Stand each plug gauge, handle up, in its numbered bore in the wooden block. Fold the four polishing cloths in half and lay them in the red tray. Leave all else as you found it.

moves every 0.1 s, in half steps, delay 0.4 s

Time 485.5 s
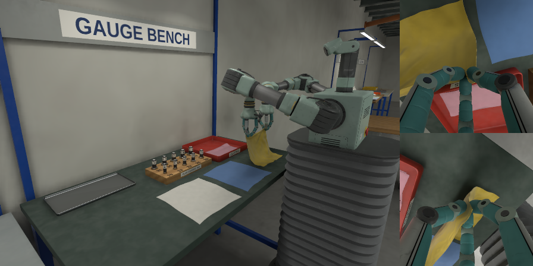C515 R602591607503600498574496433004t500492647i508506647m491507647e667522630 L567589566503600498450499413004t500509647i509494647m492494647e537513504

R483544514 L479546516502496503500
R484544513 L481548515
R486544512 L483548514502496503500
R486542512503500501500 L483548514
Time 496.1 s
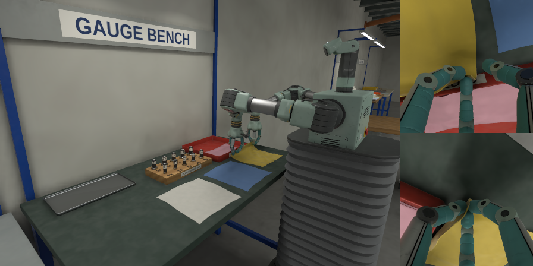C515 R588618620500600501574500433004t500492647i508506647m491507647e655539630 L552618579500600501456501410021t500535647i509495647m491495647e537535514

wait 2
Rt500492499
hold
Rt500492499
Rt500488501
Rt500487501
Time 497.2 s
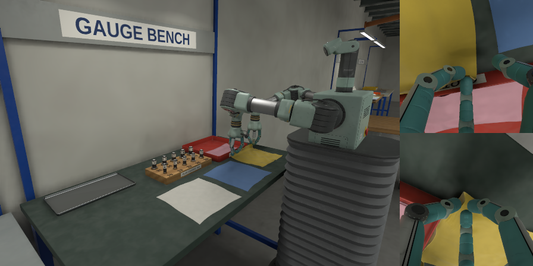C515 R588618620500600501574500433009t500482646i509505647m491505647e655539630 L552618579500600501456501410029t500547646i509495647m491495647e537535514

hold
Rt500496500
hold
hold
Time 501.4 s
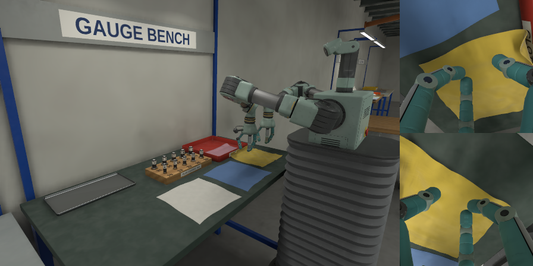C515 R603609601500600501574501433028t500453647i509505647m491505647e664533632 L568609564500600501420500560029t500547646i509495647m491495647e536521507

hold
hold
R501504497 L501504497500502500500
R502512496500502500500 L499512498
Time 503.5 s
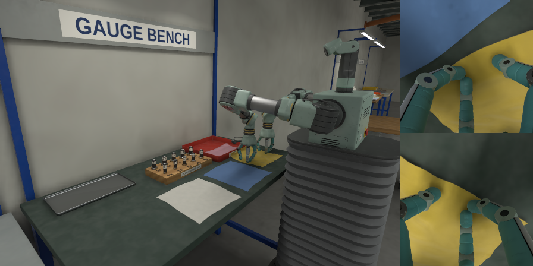C515 R604625599501600500571499430028t500453647i509505647m491505647e661544632 L568625563500600500429501570029t500547646i509495646m491495646e535532511

Lt500485500
Lt500484499
hold
hold
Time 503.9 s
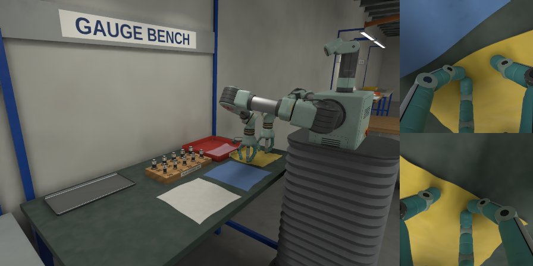C515 R604625599501600500571499430028t500453647i509505647m491505647e661544632 L567625563500600500429500570025t500542648i509495646m491495646e535532511

hold
hold
hold
Rt500515500
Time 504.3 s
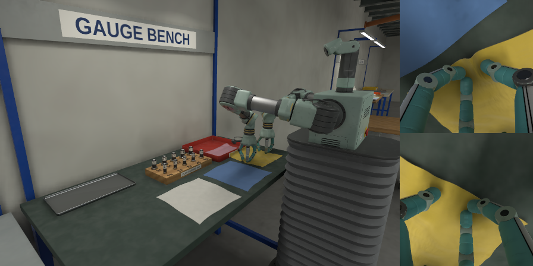C515 R604625599501600500571499430028t500453647i509505647m491505647e661544632 L567625564500600501429499570017t500529648i509495646m491495646e535532511

hold
Rt500515500
Rt500515499
hold
hold
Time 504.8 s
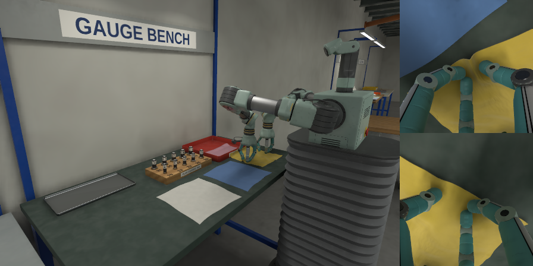C515 R603625599500600500571500430025t500458647i508505647m491505647e661544632 L567625564500600501429499570016t500528648i509495646m491495646e535532511

hold
hold
hold
Lt500487499
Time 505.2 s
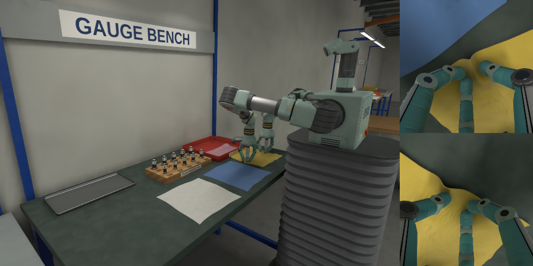C515 R603625600500600501571501430018t500469648i508505647m492505647e661544632 L567625564500600501429499570016t500528648i509495646m491495646e535532511

hold
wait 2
Lt500496499
hold
hold
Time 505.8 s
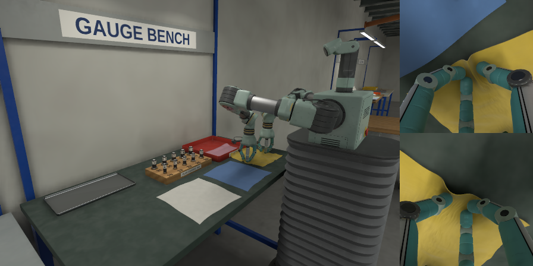C515 R603625600500600501571501430017t500470648i508505647m492505647e661544632 L567625564500600501429499570012t500522648i509495646m491495646e535532511

hold
hold
Rt500513499
hold
Rt500514499
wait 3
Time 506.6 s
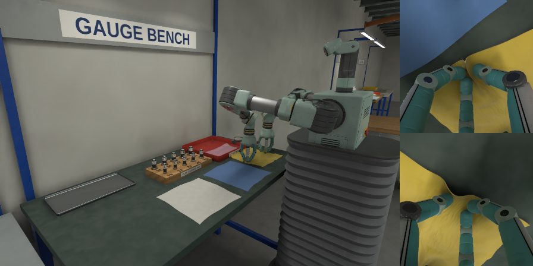C515 R603625600500600501571501430015t500473648i508505647m492505647e661544632 L567625564500600501429500570009t500518648i509495646m491495646e535532511

hold
hold
hold
hold
Lt500486497
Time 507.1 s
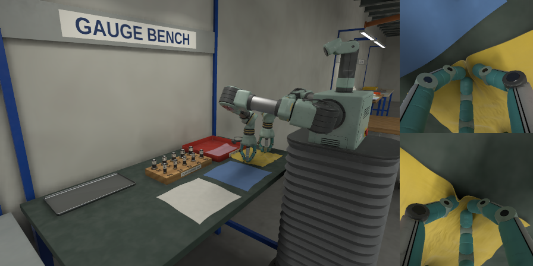C515 R603625600500600501571501430010t500480648i508505647m492505647e661543632 L567625564500600501429500570009t500518648i509495646m491495646e535532511

hold
hold
L503502493
hold
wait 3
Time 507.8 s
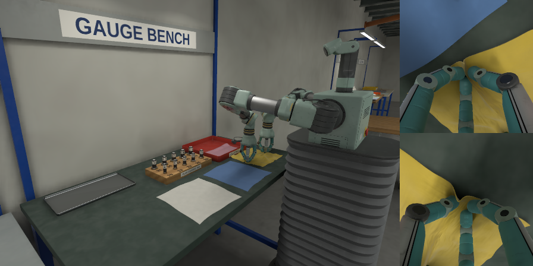C515 R603625600500600501571501430010t500480648i508505647m492505647e661543632 L567625564500600500429500570005t500511647i509494647m492494647e535532511

hold
Rt500515497
hold
Rt500514496
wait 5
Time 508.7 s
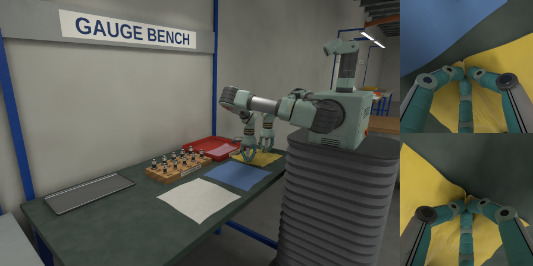C515 R603625599500600500571500430003t500491647i508505647m492505647e661544632 L567625563500600500429500570005t500511647i509494647m492494647e535532511

hold
R504496495 L503498493
R504492495 L503492493
R504484495 L503484493
R502478496 L502478496
R501474497 L501474497
R501474497 L501474497
R499470498 L501470497
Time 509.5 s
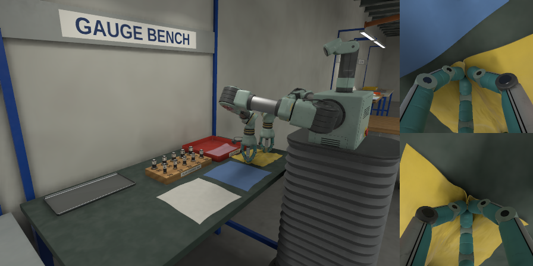C515 R604625599501600500571499430002t500492646i508506647m492505647e661544632 L568625563500600500429500570005t500510647i509493647m491494647e535532511

R499464498 L501464497
R499454498 L501456497
R501448497 L499448496
R499444496 L499444496
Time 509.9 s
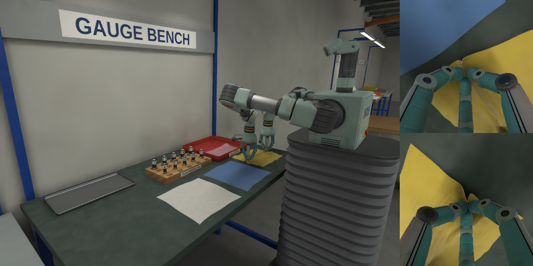C515 R604621599501600500571499430002t500493646i509507647m492505647e662542632 L568621563500600500429500570005t500509647i509493647m492493647e535530510

R498442497 L499442496
R498440497 L499440496
R496440498 L499440496e507458488
R496442498501498502500 L499442496501500502500
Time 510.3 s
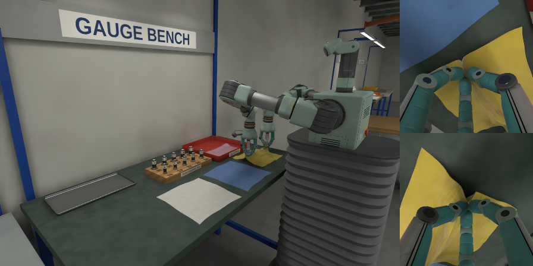C515 R603616599501600500571499430002t500493646i509507647m492505647e662538632 L568616563500600500429500570005t500509647i509493647m492493647e535525509

R495444496502498503500 L498444494502498503500
R495444496503498505500 L498446494505498504500
R494444494505498504500 L497444492505496504500
R492444496505496504500 L497446492505496504500
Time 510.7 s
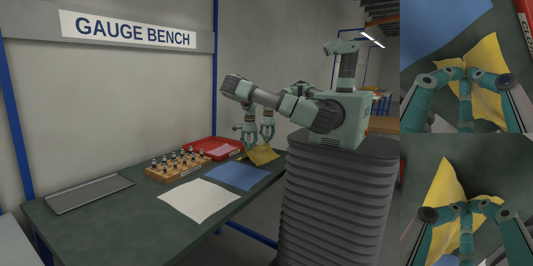C515 R603606599501600500571500430002t500494646i509507647m492505647e663532632 L567606562500600500429500570005t500509647i509493647m492493647e536519506

R492446496505496504500 L497444492503496505500
R492446496505496504500e499462491 L497446492503496505500
R493448497503496505500 L497448492503496505500
R493454497 L498456494
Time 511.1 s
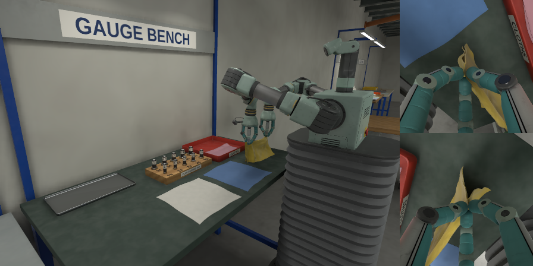C515 R602597599498600502572503431002t500494645i509507647m491505647e664527631 L567597562498600502428497569005t500509647i509493647m491493647e537513503

R496466498502498503500 L498466494504498502500
R498480497
hold
R501494497 L501494497
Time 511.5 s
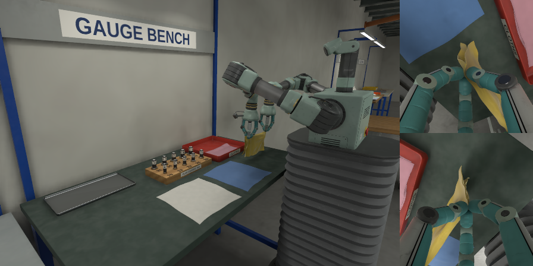C515 R600589599496600504574506433002t500494645i509507647m491505647e664521629 L566589561495600504426494567005t500509647i509493647m491493647e538507500

hold
hold
hold
hold
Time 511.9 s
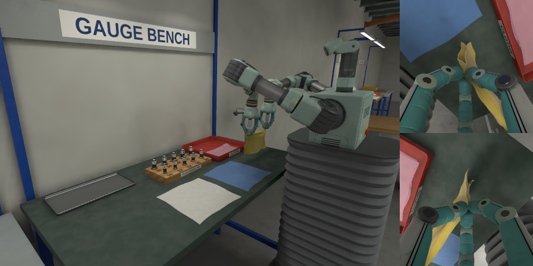C515 R600586599495600505574507433002t500494645i509507647m491505647e664518629 L566586561495600505426493567005t500509647i509493647m491493647e538504498

hold
hold
hold
hold
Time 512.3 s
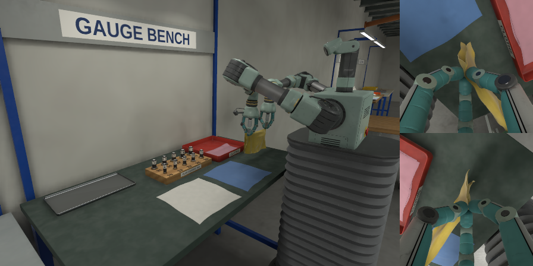C515 R600585599495600505574507433002t500494645i509507647m491505647e664518629 L566585561495600505426493567005t500509647i509493647m491493647e538504498

hold
hold
hold
hold
